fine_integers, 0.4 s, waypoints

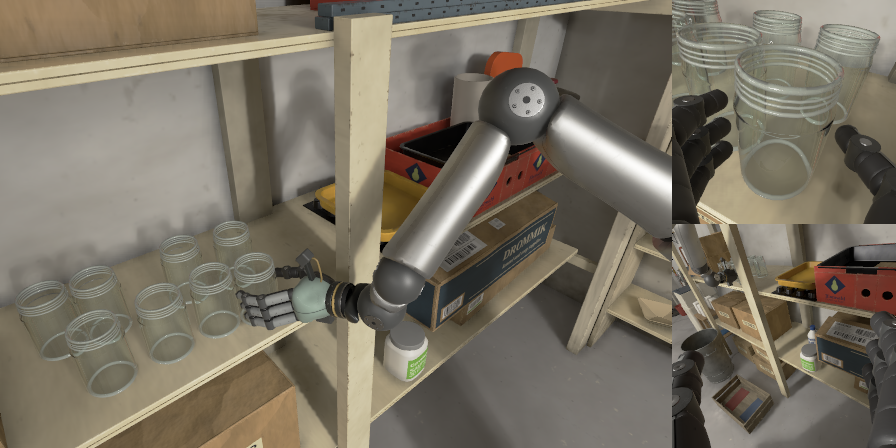R 484 -58 1202, -1 99 -17, 99 -1 -13, 126, tips 0 -75 145, 23 74 147, 0 74 147, -23 74 147. L 199 902 1057, 37 90 -22, 93 -38 2, 83, tips 0 51 145, 23 -51 147, 0 -50 147, -23 -50 147. Camera -403 717 1568, 85 8 -52, 8 -100 -1
48374,-5799,120175,-13891,-12344,-10231,12610,0,-7529,14509,2303,7362,14674,0,7362,14674,-2303,7362,14674,19903,90198,105741,-16749,-11444,-13634,8347,0,5092,14479,2303,-5127,14690,0,-5024,14652,-2303,-5025,14652

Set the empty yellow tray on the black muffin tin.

48440,-5780,120191,-13884,-12339,-10249,12610,0,-7528,14510,2303,7360,14675,0,7360,14675,-2303,7360,14675,20034,90310,105800,-16750,-11436,-13633,8157,0,5008,14481,2303,-5027,14690,0,-4808,14652,-2303,-4809,14652
